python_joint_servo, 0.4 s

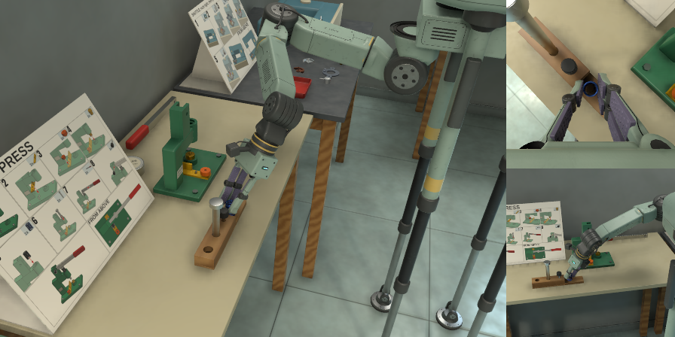R joints 5 102 -97 118 -112 68 76, 571 431 48, 35 35 -87, 70 -72 0, 24. Torso joints 621. Base. Camera 299 1324 788, 20 -80 -57, -96 -27 4
arm.servo_j([0.087, 1.782, -1.694, 2.059, -1.953, 1.194, 1.323])
arm.gripper.move(0.024)
torso.move(0.621)
base.move(0.000, 0.000, 0.000)

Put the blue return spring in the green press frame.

arm.servo_j([0.101, 1.823, -1.628, 2.056, -1.877, 1.222, 1.289])
arm.gripper.move(0.000)
